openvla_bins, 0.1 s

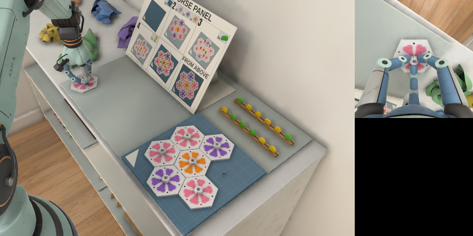R -331 -137 1150, 0 68 73, -58 -59 56, 16, tips 0 -16 146, 14 8 146, -14 8 146. Base. Camera 776, -1 -68 -73

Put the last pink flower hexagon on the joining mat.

128 127 127 128 128 128 2 128 128 128 129 128 129 127 128 128 128 128 128
